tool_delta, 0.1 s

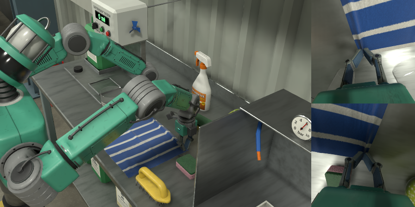R 117 937 1112, 0 100 0, 83 0 56, 3. L -30 935 1340, 0 100 0, -84 0 -55, 3. Base. Camera 950, 0 55 84, 100 0 0

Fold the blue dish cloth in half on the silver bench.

R499483476500500500503 L501517476500500500502 B500500500
